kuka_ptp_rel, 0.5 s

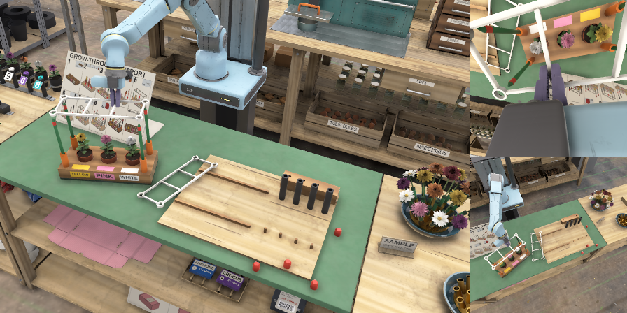R joints -8 41 -27 80 22 59 -69, 701 -54 280, 32 13 -94, 36 -93 0, 5. Torso joints 572. Base. Camera 1702 762 1064, -73 -27 -63, -39 92 5

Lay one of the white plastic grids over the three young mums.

PTP_REL {A1 0.24, A2 2.48, A3 0.49, A4 2.06, A5 3.63, A6 -4.55, A7 -1.46}
GRIP(0.0)
